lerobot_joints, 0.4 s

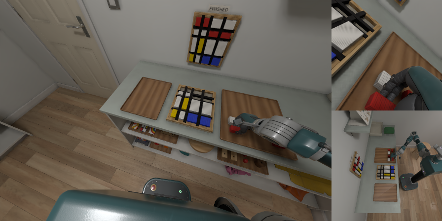R joints 97 92 -117 133 40 -57 67, 411 -317 54, 0 -1 -100, 99 -17 0, 24, tips 15 27 124, 24 66 125, 6 66 126, -10 40 59, -21 40 54. Torso joints 643. Base. Camera 123 4 555, 58 7 -81, 12 -99 0
{"j1.pos": 97.2, "j2.pos": 92.2, "j3.pos": -117.4, "j4.pos": 133.2, "j5.pos": 40.5, "j6.pos": -56.8, "j7.pos": 67.0, "grip.pos": 25, "thumb_x.pos": 14.8, "thumb_y.pos": 27.3, "thumb_z.pos": 124.0, "index_x.pos": 23.8, "index_y.pos": 66.2, "index_z.pos": 125.5, "middle_x.pos": 5.7, "middle_y.pos": 65.9, "middle_z.pos": 125.5, "ring_x.pos": -9.8, "ring_y.pos": 40.4, "ring_z.pos": 59.2, "little_x.pos": -21.2, "little_y.pos": 39.7, "little_z.pos": 54.1, "t1.pos": 643.2, "forward.pos": 0.0, "left.pos": 0.0, "turn_left.pos": 0.0}

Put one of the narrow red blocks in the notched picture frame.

{"j1.pos": 103.6, "j2.pos": 77.0, "j3.pos": -117.2, "j4.pos": 129.6, "j5.pos": 46.5, "j6.pos": -65.5, "j7.pos": 74.0, "grip.pos": 9, "thumb_x.pos": 16.0, "thumb_y.pos": 43.9, "thumb_z.pos": 119.3, "index_x.pos": 22.7, "index_y.pos": 57.5, "index_z.pos": 123.3, "middle_x.pos": 5.4, "middle_y.pos": 57.1, "middle_z.pos": 122.5, "ring_x.pos": -9.9, "ring_y.pos": 41.4, "ring_z.pos": 56.8, "little_x.pos": -21.5, "little_y.pos": 41.6, "little_z.pos": 50.7, "t1.pos": 642.3, "forward.pos": 0.0, "left.pos": 0.0, "turn_left.pos": 0.0}
